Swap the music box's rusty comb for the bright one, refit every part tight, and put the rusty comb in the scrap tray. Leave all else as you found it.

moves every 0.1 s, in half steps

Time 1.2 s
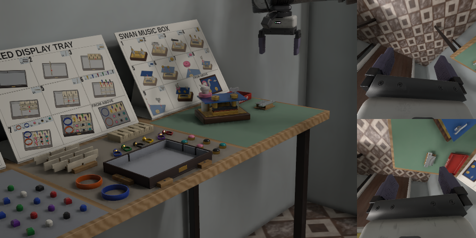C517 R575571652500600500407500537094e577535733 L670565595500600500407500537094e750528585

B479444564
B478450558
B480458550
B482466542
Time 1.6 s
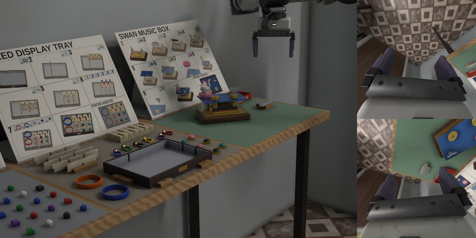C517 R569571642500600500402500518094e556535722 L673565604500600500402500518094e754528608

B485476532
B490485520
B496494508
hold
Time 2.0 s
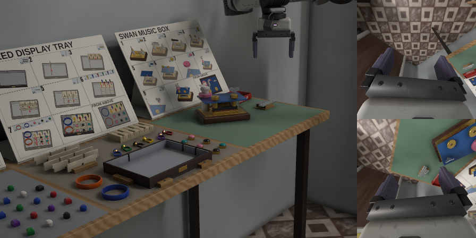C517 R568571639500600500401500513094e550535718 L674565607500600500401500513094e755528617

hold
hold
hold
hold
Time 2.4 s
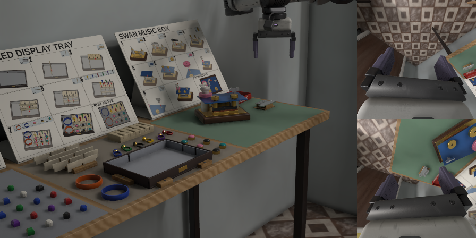C517 R569571639500600500401500513094e550535718 L674565607500600500401500513094e755528617

hold
hold
R493494504500508500460
R483488508500520500460
R468492513500540500460
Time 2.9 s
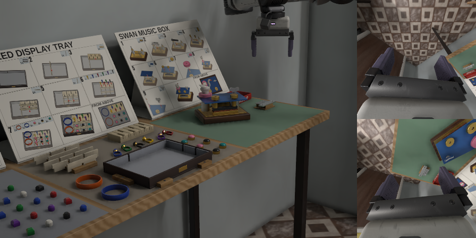C517 R567570640500600500402500520091e550534719 L674565607500600500401500513094e755528617

R455504520500556500460
R446514526500568500460
R440520527500574500460
R438524528500576500460
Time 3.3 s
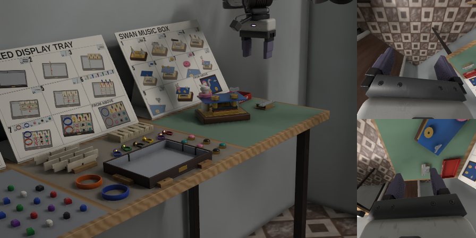C517 R556573645500600500424500565055e549530726 L674565607500600500401500513094e755528617

R438528528500576500500
R444530524500568500500
R453530520500558500500
R466526515500542500500
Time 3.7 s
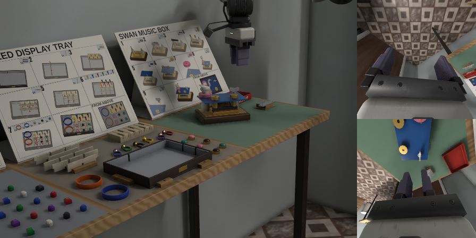C517 R543579650500600500466500594024e549526731 L674565607500600500401500513094e755528617

R482522510500524500500
R491512504498510502500
R498504500
R500500500500500500500
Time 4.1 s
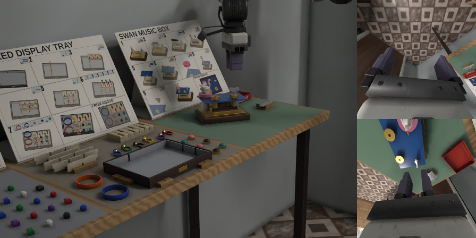C517 R541582652500600500477500597024e549525732 L674565607500600500401500513094e755528617

hold
R500504500
R502526500500498500500
R502550502500496500500
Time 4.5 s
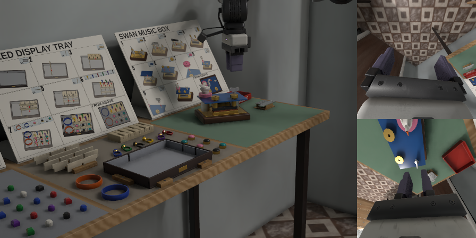C517 R541583652500600500477500597024e549526732 L674565607500600500401500513094e755528617

R500562502500496500500
R498560500
R500546500
R500528500
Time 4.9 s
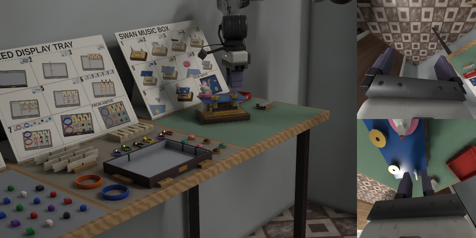C517 R541597652500600500475500597024e549529730 L674565607500600500401500513094e755528617

R500518500
R500514500
R500508500
hold
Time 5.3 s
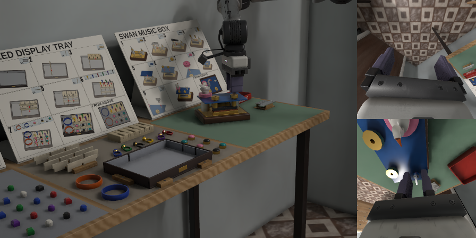C517 R541600652500600500475500597024e549530730 L674565607500600500401500513094e755528617

hold
R500500500500500500476
hold
hold
hold
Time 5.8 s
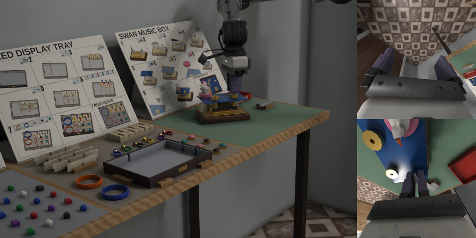C517 R541600652500600500475500597006e549530730 L674565607500600500401500513094e755528617

hold
hold
hold
hold
R500498500500488500500
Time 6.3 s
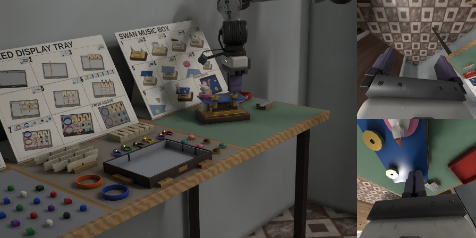C517 R541600652500600500475500597003e549530730 L674565607500600500401500513094e755528617

R500498500500482500500
R500498500500508500500
R500500500500532500500
R500500500500512500500
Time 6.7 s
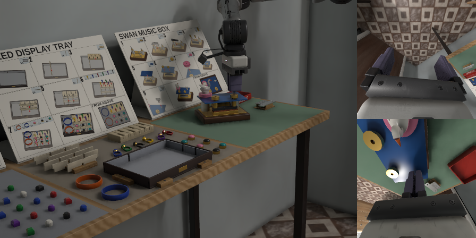C517 R541600652500600500480500598003e549530730 L674565607500600500401500513094e755528617

R500500500500482500500
R500498500
R500498500500502500500
hold
